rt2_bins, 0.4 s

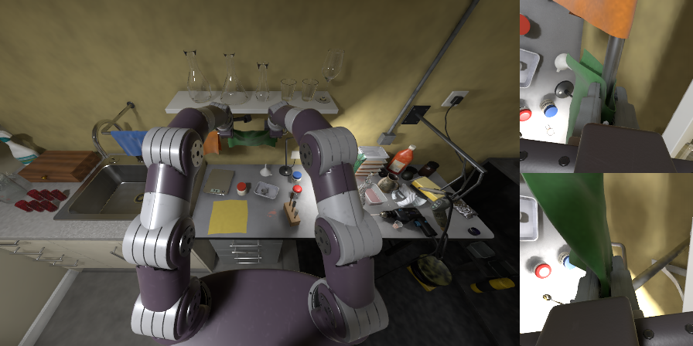R 683 -64 1298, 64 1 -77, 77 1 64, 14. L 684 131 1298, 65 0 -76, 76 0 65, 15. Base. Head 0 48. Camera 21 0 1757, 67 0 -74, 0 -100 0

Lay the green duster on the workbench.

0 124 128 134 128 128 129 234 123 128 134 128 128 128 230 128 128 128 128 128
